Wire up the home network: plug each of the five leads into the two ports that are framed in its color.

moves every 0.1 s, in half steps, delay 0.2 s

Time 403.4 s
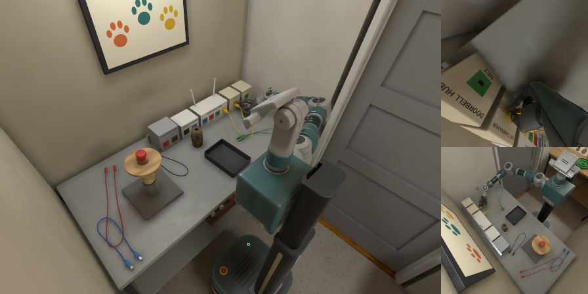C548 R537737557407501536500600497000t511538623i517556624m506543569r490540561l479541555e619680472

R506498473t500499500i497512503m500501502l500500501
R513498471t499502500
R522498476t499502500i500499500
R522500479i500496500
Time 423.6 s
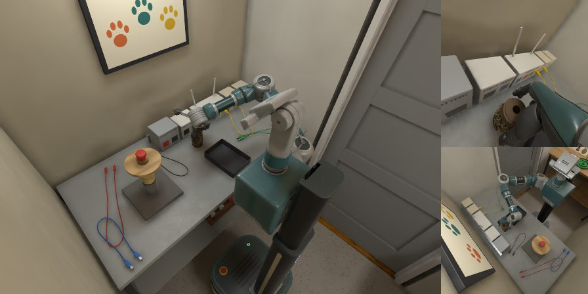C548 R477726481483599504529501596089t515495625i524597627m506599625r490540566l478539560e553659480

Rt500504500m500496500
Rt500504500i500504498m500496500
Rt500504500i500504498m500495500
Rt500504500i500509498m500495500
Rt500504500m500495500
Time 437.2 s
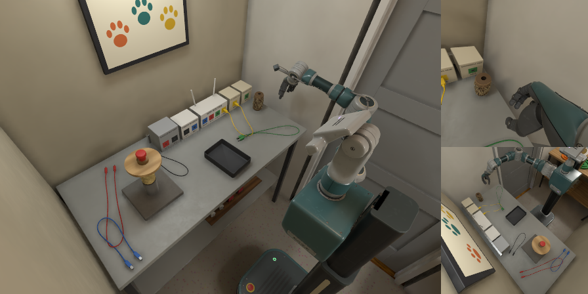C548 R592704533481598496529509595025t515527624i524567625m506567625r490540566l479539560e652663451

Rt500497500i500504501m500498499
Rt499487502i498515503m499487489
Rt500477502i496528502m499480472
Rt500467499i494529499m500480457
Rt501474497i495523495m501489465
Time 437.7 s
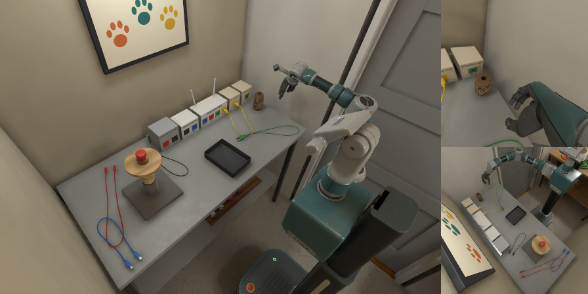C548 R592704533481598496529510595027t515525625i524569626m506566625r490540566l479539560e652663451

Rt500483496i495512496m501497480
Rt500493498m500499493
Rm500501495
Rm500501497
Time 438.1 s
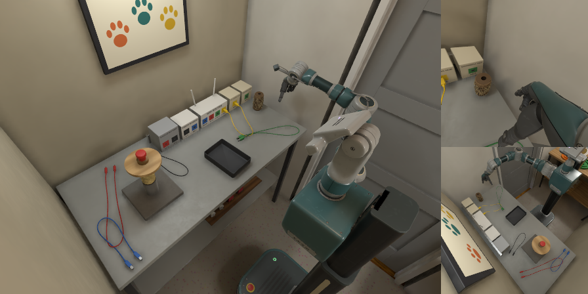C548 R592704533481598496529509595066t515491624i517601625m506543579r490540566l479539560e652663451

Ri500504499
R497498495t500502500i500499500
R477502474501498501500t500507502i500492501
R452506449504496504500t500512501i500487501
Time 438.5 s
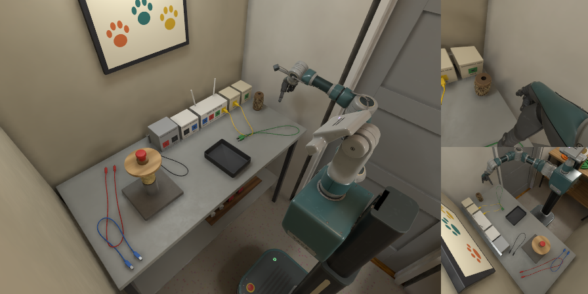C548 R592704533481598496529509595071t515488623i515603625m506544574r490540566l479539560e652663451

R435510431504494504500t500515501i500487500
R428512425504494504500i500489500
R424512423504494504500t500510500i500489500
R422512425506494505500t500511500i500488500
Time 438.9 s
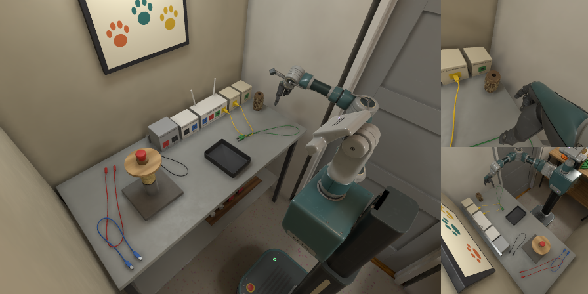C548 R583705524479598498527508596053t515500625i515590626m506544574r490540566l479539560e653664450

R422512425503494505500t500511500i500489500e478488510
R422514425502494504500t500510500i500488500e470486513
R421512426502496504500t500509500i500489500
R420516428502496504500t500509500i500494500
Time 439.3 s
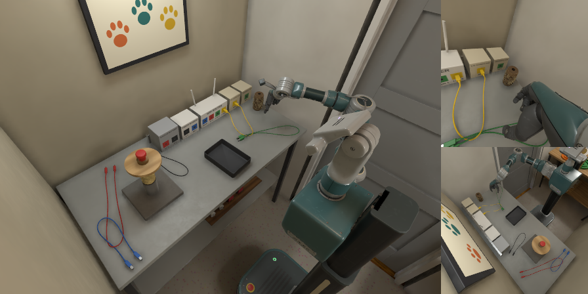C548 R567708509476597500522505597032t515513625i515576626m506544574r490540566l479539560e649663452

R418514429502496504500t500510500i500496500
R418514432t500503499i500494499l500500499
R417516434500498503500t500501500i500498500
R414516434t500501500i500498500e419484516
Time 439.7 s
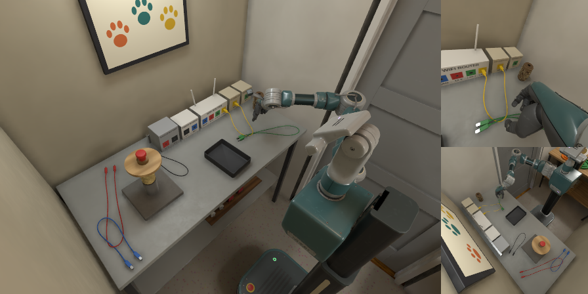C548 R549711494473596501519504598017t515524625i515567626m506544574r490540566l479539560e639661456

R416516435t501508498i501494498m500500499r500500499
R416514435499498501500t500503500i499501500m500499500r499500500l501500500
R417516434m500499500
R417514434500498503500m500500501r500500501
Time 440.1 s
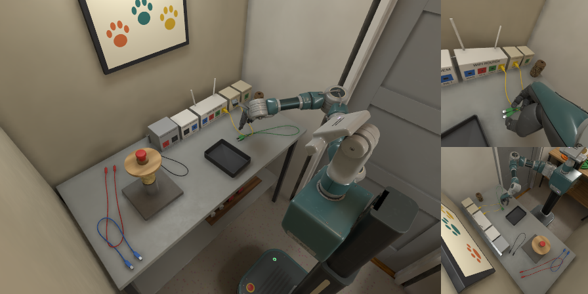C548 R533714482472596501518504598013t515526625i515564626m506544574r490540566l478539559e622658460

R417514431502496504500i500502500
R418514429502496504500
R421514429502496504500
R421512429502494507500m500500499e415504480
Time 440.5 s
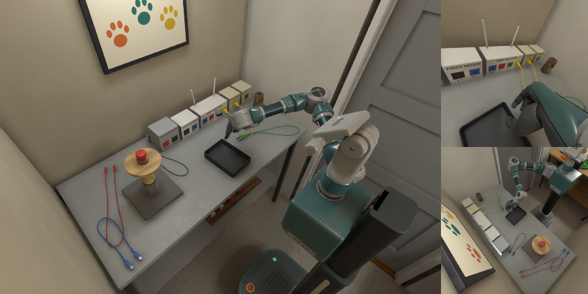C548 R515718469471596500517505598011t515528624i515565625m506543575r490540566l479539559e602658460

R421510429502494507500e415504475
R421510426502494507500e418508472
R422514425505492507500
R424516426505492507500
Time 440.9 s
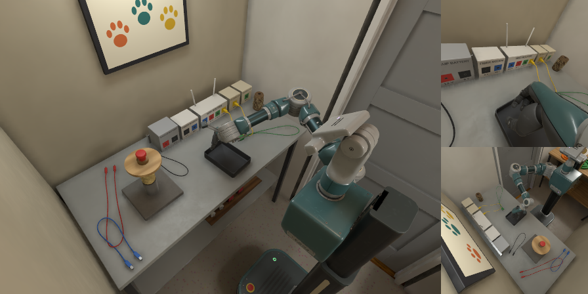C548 R495721452467594500512504599012t515528625i515565625m506544574r490540566l479539559e584659456

R425520428503492508500
R428528430503492508500
R437536438503494508500
R449542449503496505500
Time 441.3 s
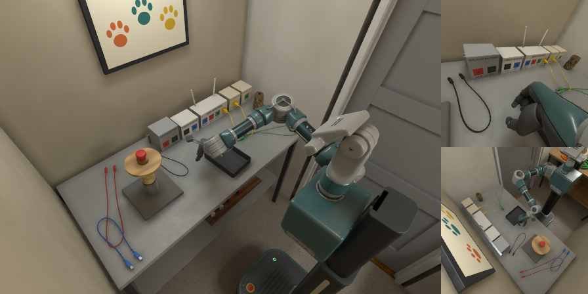C548 R478725437462593501507502600012t515528625i515565625m506544574r490540566l479539559e566662448

R467548465502498504500
R481548480500498503500
R492532490
hold
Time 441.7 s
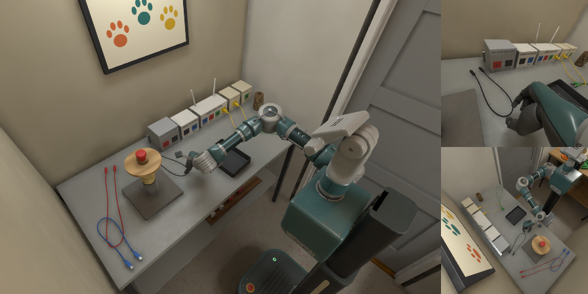C548 R467734427458591501503500600012t515528625i515565625m506544574r490540566l479539559e555669440

hold
hold
hold
hold
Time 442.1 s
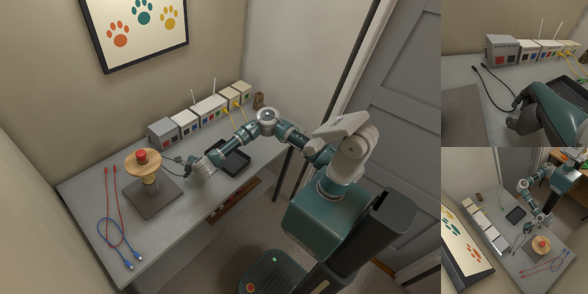C548 R466738426458591501503500600012t515528625i515565625m506544574r490540566l479539559e554671439

hold
R500500500
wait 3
R500500497
R496502499
R492504500
R490506502
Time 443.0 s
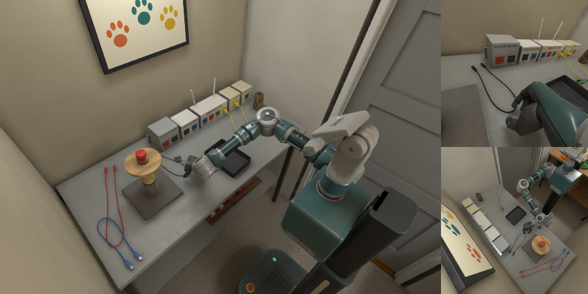C548 R466738426458591501503500600012t515528625i515565625m506544574r490540566l479539559e554671439

R492506500
R493506502
R492506503
R492506503
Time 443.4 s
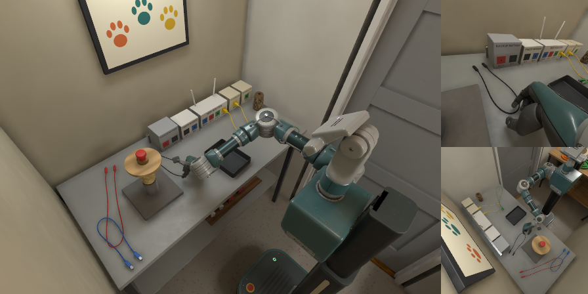C548 R464739427458591501503500600012t515528625i515565625m506544574r490540566l479539559e553672438

R490504502
R492504500
R492504500
R493506502
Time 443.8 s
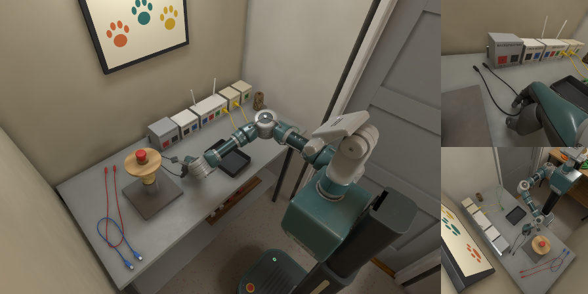C548 R462741428458591501503500600012t515528625i515565625m506544574r490540566l479539559e552674437

R496508499
R500510497
R501510499
R501512499
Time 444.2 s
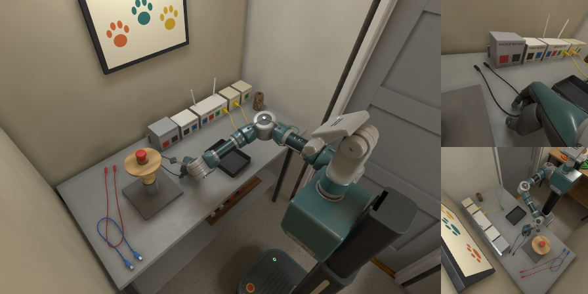C548 R460742428458591501503500600012t515528625i515565625m506544574r490540566l479539559e551675436

R501510499
R500506497
R501500499
hold
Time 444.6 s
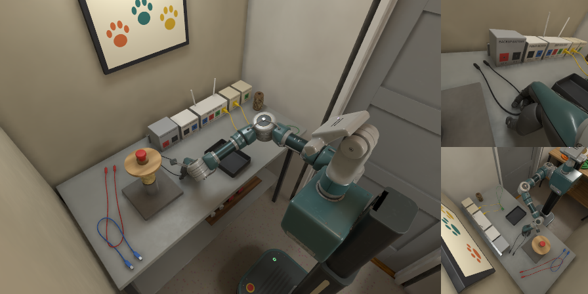C548 R461744428458591501503500600012t515528624i515565625m506544574r490540566l479539559e551676436

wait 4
R499500499t500504500i500498500
Rt500505500i500496500
Rt500506500
Rt499505500i500496500
Rt499505500i500496500
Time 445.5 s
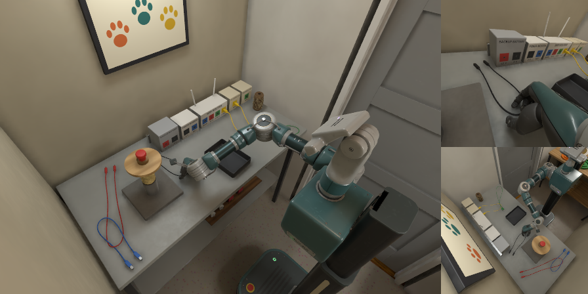C548 R460744428458591501503500600008t516530625i515564625m506543574r490540566l479539559e551676436

Rt499506499i500496500
Rt499506499i500495500
Rt500505499i501495500
Rt500504500i501495500
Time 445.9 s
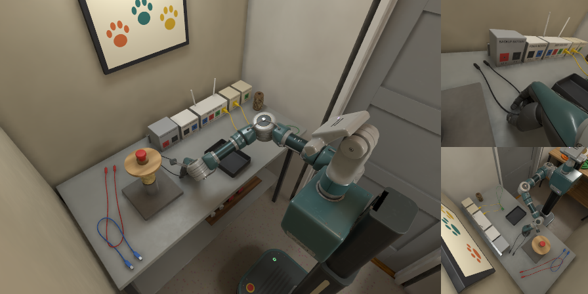C548 R460744428458591501503500600000t516536625i516559625m506543574r490540566l479539559e551676436

R501498499i501495500
Rt499503500i500495499
Rt499505500i500494499
Ri501494498
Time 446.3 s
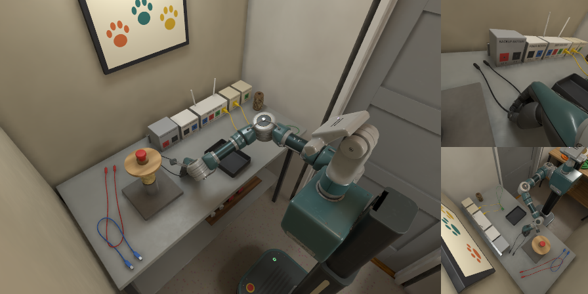C548 R460744428458591501503500600000t516540624i517554626m506543574r490540566l479539559e551676436

Rt500506500i501495499
Rt500505499i500498499
Rt500507497i501493498m500500499r500500499
Rt501514495i502486495m500500497r500500497l500500497
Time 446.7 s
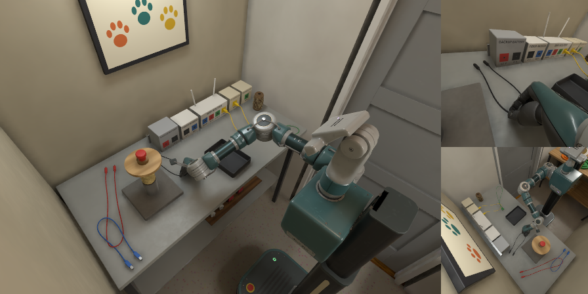C548 R460744428458591501503500600000t515541625i516552626m506543574r490540566l479539559e551676436

Rt501517494i503482493
Rm500500497r500500497
Rm500500497r500500497l501501498
Rm500500497r500500497l501501498
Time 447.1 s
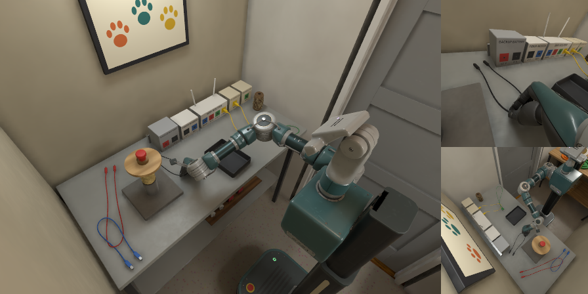C548 R460744428458591501503500600000t515543625i516552626m506544572r490540564l479539557e551676436

Rm500500497r500500497l501501498
Rm500500497r500500497l500500498
Rm500500497l500500498
Rm500500497r500501497l500500498
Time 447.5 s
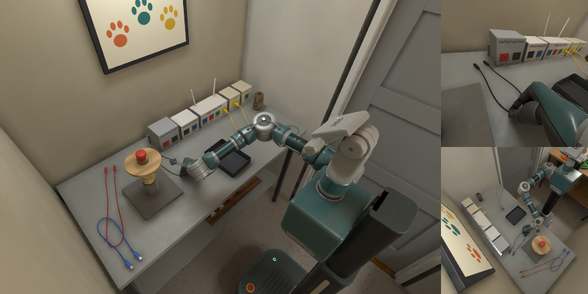C548 R460744428458591501503500600000t515543625i517552626m506544568r490540560l479540554e551676436

Rm500500497l500501498
Rm500501498
Rr499501499
Rm500501499l500501499
Rr499501499
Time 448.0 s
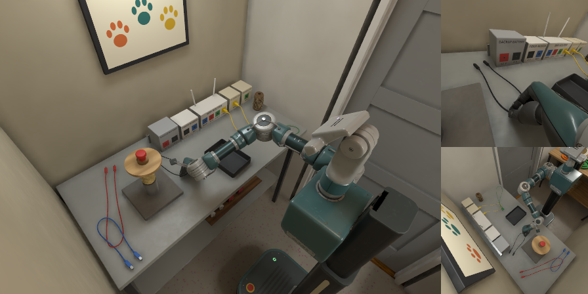C548 R460744428458591501503500600000t515543625i517552626m506545563r490542557l478541551e551676436

Rr500502499
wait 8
R501500499
R513500498
R527500500
R541502499
R548500497
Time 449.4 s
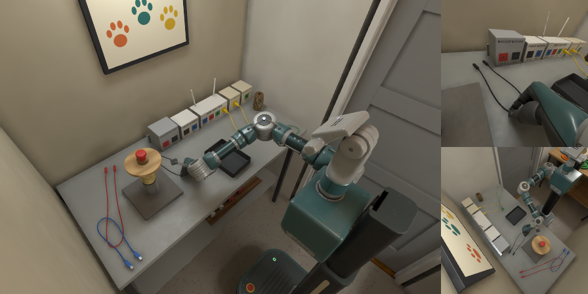C548 R462744428458591501503500600000t515543625i517552626m506545563r490543556l478542551e551676437

R552500496
R552502496
R552502493t502514495i503485494
R552502490t502516494i503483493
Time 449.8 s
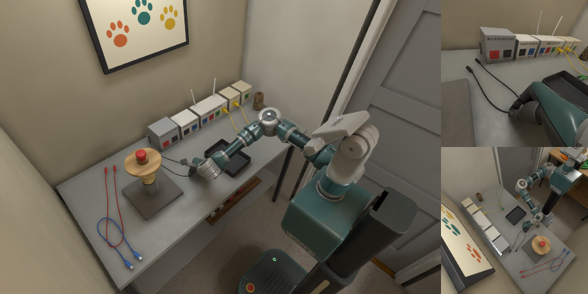C548 R472744428458591501503500600000t515543625i517552626m506545563r490543556l478542551e557674442

R552502490
R552500487
R552500484i501483493
R550502483
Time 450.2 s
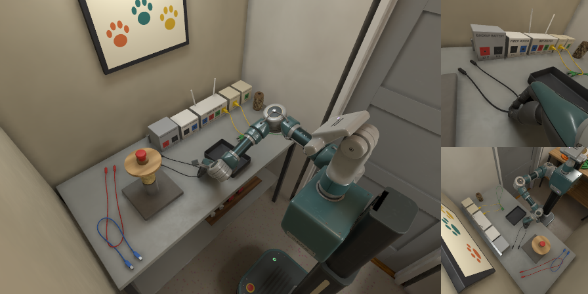C548 R483744426457590501503500600000t516544625i518552626m506545563r490543556l478542551e563673446

R550502483
R550500480
R548500476i496485494
R547502475
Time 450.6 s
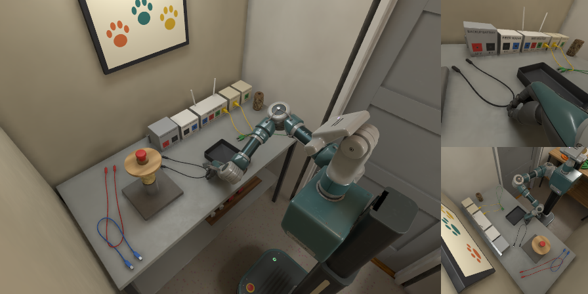C548 R493744424458591501503501600000t516544625i524551626m506545563r490543556l478542551e568673450

R545502473501500499500t501505497i495494497m500500501r500500501l500499501
R545502471t501500499i495498499m500499504r500498504l501498503
R541504469t501499500i496500500m500499507r500498506l501498505
R538504470t501500500m500499507r500498506l501498506
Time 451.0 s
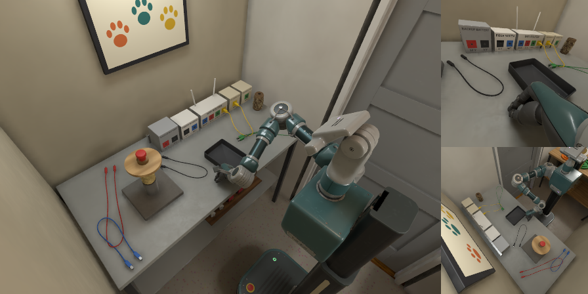C548 R504744418457591501503500600000t514543625i520551626m506545563r490543556l478542551e571673451

R533502473t501504499i500496499m500500505r500499505
R524502476t501508497i501492497m500500502r500500502l500500502
R513502485t502511495i502488495m500500498r500500498l500501498
Rt501505498i501495498m500500497l501501497
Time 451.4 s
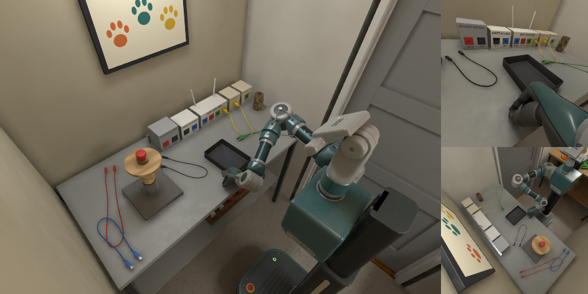C548 R511744413458591501503500600000t514542625i517553626m506544570r490541563l479539557e571674451

Rt502503499i501496499m500500497r500500497
Rt501503499r500501498l500501499
R500496497i501496499
R497480497t501498499i500500499m500500501r500500501l500500501
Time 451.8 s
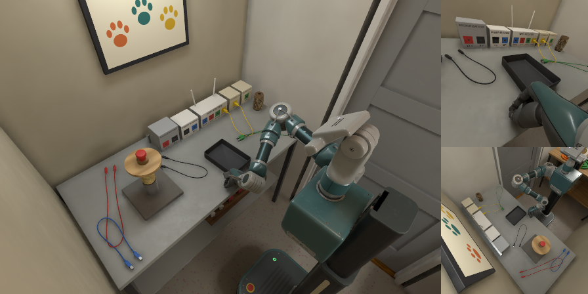C548 R513744412458591501503500600000t514543624i518553626m506544568r490541561l479540555e571675451

R492460500503496500500t501490500i499509501m500500504r500498503e496440496
R475446507505492497500t501485500i498515500m500500506r500499505l501498503e495424493
R457444515510486495500m500500505r500499505l500498503
R440462524511480494500i498507499r500500502l500499503
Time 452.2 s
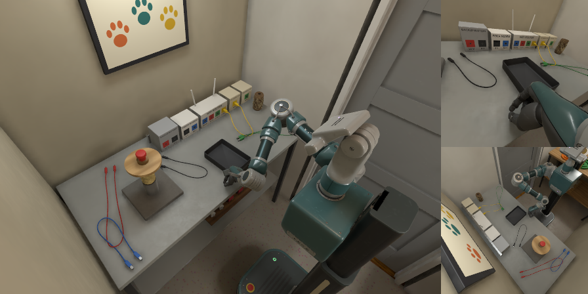C548 R512738412458591501501499600000t514537624i518557626m506544570r490540562l479540556e570669451

R435484528512478495500r500500501
R457498518508486497500t501500500i499501500
R483500504l500500501
hold
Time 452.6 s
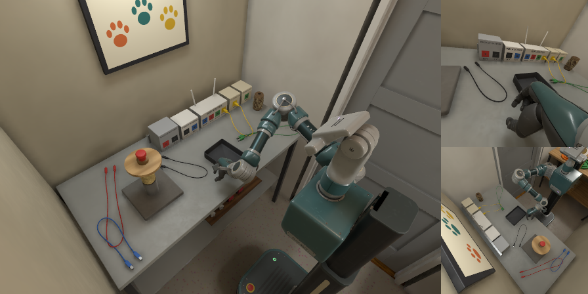C548 R500732418462592503487492599013t514527624i515566625m506544574r490540565l479539559e570660449

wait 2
Rt500501500
hold
R501500496
hold
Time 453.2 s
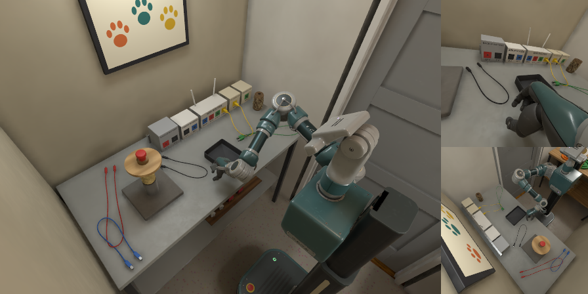C548 R499732418462592503487491599013t515528624i515567626m506544574r490540566l478539560e569660449

hold
hold
B503503500
B512511501
B521519502
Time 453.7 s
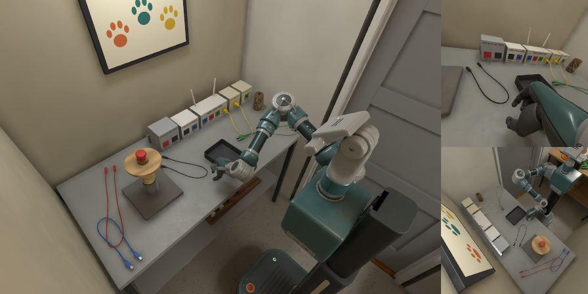C548 R499732418462592503487491599012t515528624i515567626m506544574r490540566l478539560e569660449

B524522503
B518516502
hold
hold
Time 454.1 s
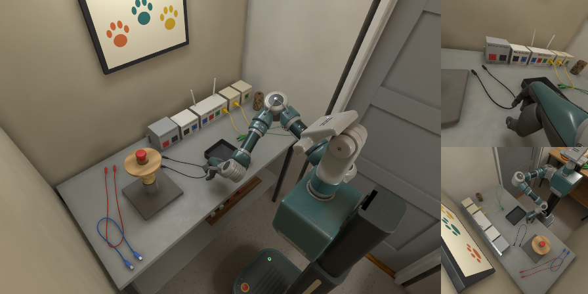C548 R491732418462592503486491599012t515528624i515567626m506544574r490540566l478539560e559660449

hold
hold
hold
hold
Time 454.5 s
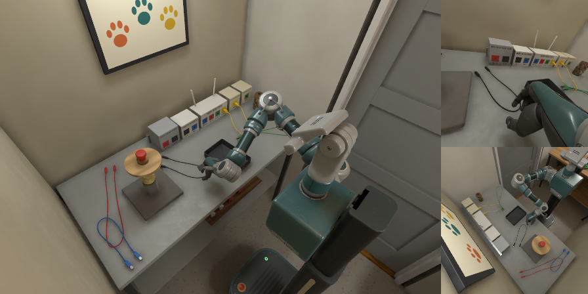C548 R487732418462592503486491599012t515528624i515567626m506544574r490540566l478539560e557660450

hold
hold
hold
Rt500497501i499505501
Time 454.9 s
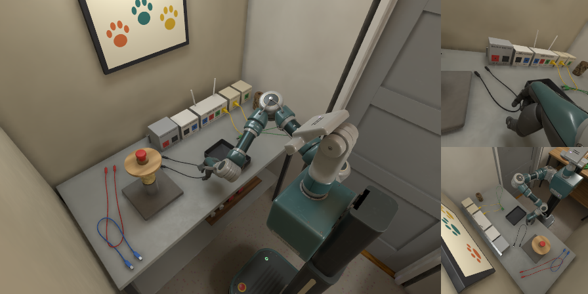C548 R487732418462592503486491599012t515528624i515567626m506544574r490540566l478539560e557660450

Rt500485503i499518502
Rt500471502i499531500
Rt500466498i500533496
Rt500474496i501522495
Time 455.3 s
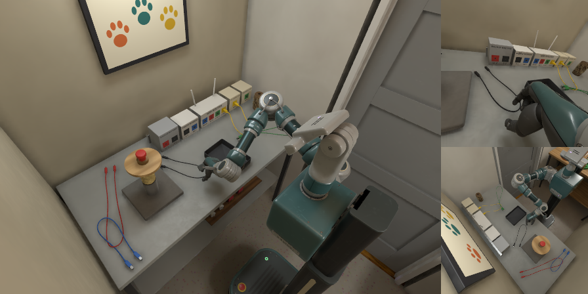C548 R487732418462592503486491599027t515520626i514579628m506544574r490540566l478539560e557660450

hold
hold
Ri500504499
hold
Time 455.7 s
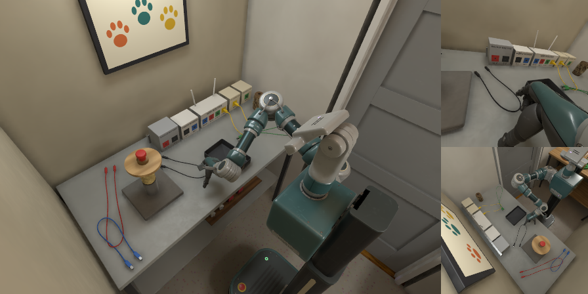C548 R487732418462592503486491599069t515489623i515602625m506544574r490540566l478539560e557660450

hold
hold
R476502521499506501500t500507502i500498501
R450504546496512504500t500513502i500493502
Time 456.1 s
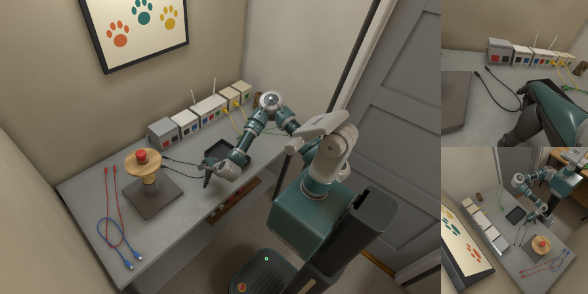C548 R487732418462592503486491599072t515488623i515606624m506544574r490540566l478539560e557660450

R437504564492514506500t501515500i500489502
R437502572492512506500t500512497i500488501
R439498579490510505500t500509492i500494499
R440496578487508505500t500510485i500497498
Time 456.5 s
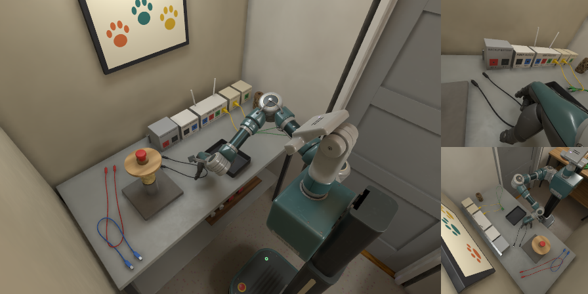C548 R477733429459591502494495600052t515502624i515594627m506544574r490540566l478539560e557662450

R433492571489510506500t501509485i500495490
R425490562493514510500t501510489i500489483
R419490545501518514500t501512495i501489483
R416496530505520515500t500508498i501490490
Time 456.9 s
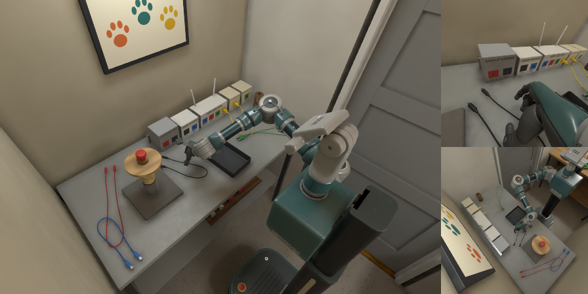C548 R463732446456590498502503600035t516514609i515585621m506544574r490540566l478539560e557665451

R429516519506518514500t501504500i502490497
R447538511506512511500t501503500i502489500
R471548506505508507500t501505500i501495500
R487546499t500502500i499500500
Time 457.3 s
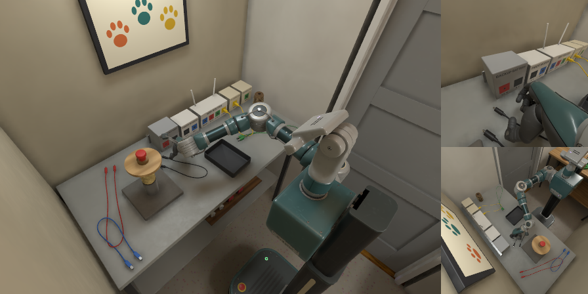C548 R446734453448585507515501599019t517524606i517571608m506544574r490540566l478539560e546670444

R497528497t500499500i500497499m500500499l501501499
Ri500498500m500500501l501500500
Rt500499500i500499500
Rt500503499i500498499m500500499
